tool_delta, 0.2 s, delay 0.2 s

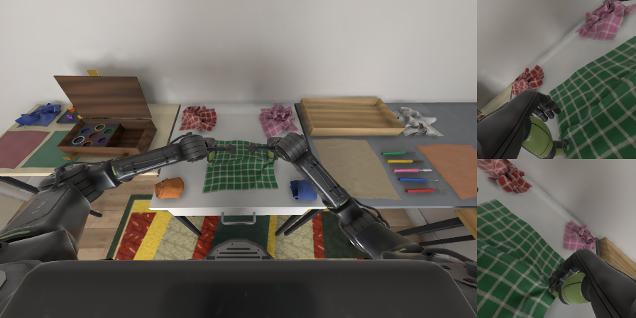R 128 531 375, 1 100 -1, 0 1 100, 0, tips 15 41 125, 21 52 126, 4 50 126, -13 46 122, -28 49 109. L -107 538 379, 0 100 0, 0 0 -100, 47, tips 14 -15 124, 22 -78 126, 3 -77 126, -12 -78 122, -28 -79 110. Base. Head 0 55. Camera 1362, 0 82 57, 100 0 0

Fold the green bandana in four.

R500500500t502519493i499489496m500494497r500501500l500500500 L500500511500500500499t501499500i499501499m501500500r500500500l500499500 B500500500 E499500
